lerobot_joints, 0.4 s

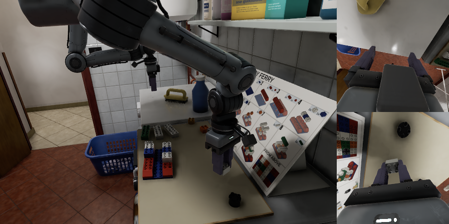R joints 44 57 -75 81 -61 -19 -13, 420 -404 69, 0 0 -100, -87 -48 0, 30. L joints -24 0 2 124 2 -100 -4, 294 260 137, 0 0 -100, 0 -100 0, 94. Torso joints 643. Base. Camera 205 -878 474, 13 91 -40, 98 -17 -7
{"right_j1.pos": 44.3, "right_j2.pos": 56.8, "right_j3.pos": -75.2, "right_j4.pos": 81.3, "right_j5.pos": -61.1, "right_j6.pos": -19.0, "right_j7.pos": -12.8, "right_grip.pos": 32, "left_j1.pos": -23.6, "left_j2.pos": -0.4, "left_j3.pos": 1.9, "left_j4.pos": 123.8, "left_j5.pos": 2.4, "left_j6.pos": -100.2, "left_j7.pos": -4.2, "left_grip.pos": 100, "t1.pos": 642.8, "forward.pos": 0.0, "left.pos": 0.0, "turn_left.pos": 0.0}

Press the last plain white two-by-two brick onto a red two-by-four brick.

{"right_j1.pos": 36.1, "right_j2.pos": 63.7, "right_j3.pos": -73.0, "right_j4.pos": 103.0, "right_j5.pos": -61.2, "right_j6.pos": -27.5, "right_j7.pos": 14.3, "right_grip.pos": 0, "left_j1.pos": -23.6, "left_j2.pos": -0.4, "left_j3.pos": 1.8, "left_j4.pos": 123.8, "left_j5.pos": 2.4, "left_j6.pos": -100.2, "left_j7.pos": -4.2, "left_grip.pos": 100, "t1.pos": 642.8, "forward.pos": 0.0, "left.pos": 0.1, "turn_left.pos": 0.0}
